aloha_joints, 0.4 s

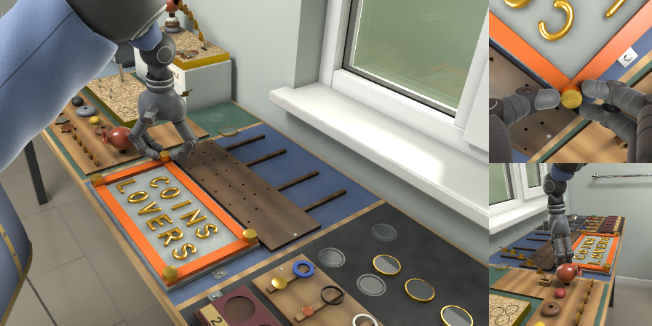R joints 133 -5 -100 110 -61 36 49, 476 273 18, -1 0 -100, -95 32 0, 23, tips 0 -24 158, 15 22 160, -15 22 160. Torso joints 341. Base. Camera 596 -680 623, 6 83 -55, 100 -6 2
[2.320, -0.087, -1.742, 1.912, -1.063, 0.621, 0.855, 0.15, 0.000, -0.024, 0.158, 0.015, 0.022, 0.160, -0.015, 0.022, 0.160, 0.341, 0.000, 0.000, 0.000]

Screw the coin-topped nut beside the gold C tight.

[2.405, -0.099, -1.820, 1.922, -0.924, 0.659, 0.091, 0.15, 0.000, -0.024, 0.158, 0.015, 0.022, 0.160, -0.015, 0.022, 0.160, 0.340, 0.000, 0.000, 0.000]
